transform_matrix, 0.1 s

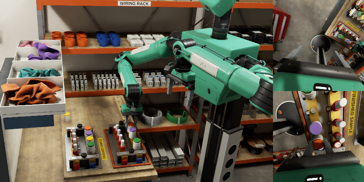R 368 -240 113, 0 0 -100, 94 -35 0, 37. L 400 141 465, 0 0 -100, 0 -100 0, 110. Base. Camera 1224 999 1039, -52 -74 -43, -83 55 6
right matrix: 0.349 0.937 0.000 0.368 0.937 -0.349 0.001 -0.240 0.001 0.000 -1.000 0.113; gripper: 0.037
left matrix: 1.000 0.000 -0.002 0.400 0.000 -1.000 0.000 0.141 -0.002 0.000 -1.000 0.465; gripper: 0.110
base: 0.000 0.000 0.000

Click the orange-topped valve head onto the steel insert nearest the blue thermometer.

right matrix: 0.350 0.937 -0.001 0.368 0.937 -0.350 0.002 -0.240 0.001 -0.001 -1.000 0.111; gripper: 0.027
left matrix: 1.000 0.000 -0.001 0.400 0.000 -1.000 0.000 0.141 -0.001 0.000 -1.000 0.465
